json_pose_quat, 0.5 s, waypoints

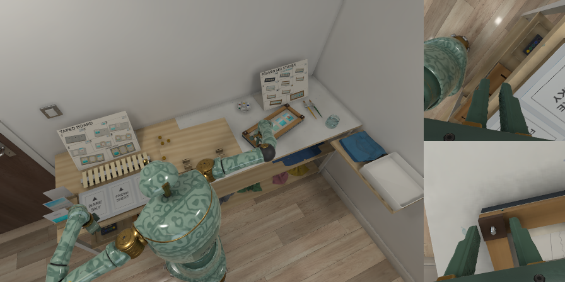R 62 -718 56, 0 0 -100, 99 -16 0, 38. L 342 327 146, 0 0 -100, 100 2 0, 14. Base. Camera -324 152 1382, 40 -41 -82, -73 -69 -1
{"right": {"position": [0.062, -0.718, 0.056], "rotation": [0.000, -0.763, -0.646, 0.003], "gripper": 0.038}, "left": {"position": [0.342, 0.327, 0.146], "rotation": [0.001, -0.699, -0.715, -0.003], "gripper": 0.014}, "base": [0.000, 0.000, 0.000]}

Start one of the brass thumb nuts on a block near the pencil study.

{"right": {"position": [0.149, -0.649, 0.083], "rotation": [0.003, -0.668, -0.744, 0.003], "gripper": 0.035}, "left": {"position": [0.343, 0.328, 0.146]}}
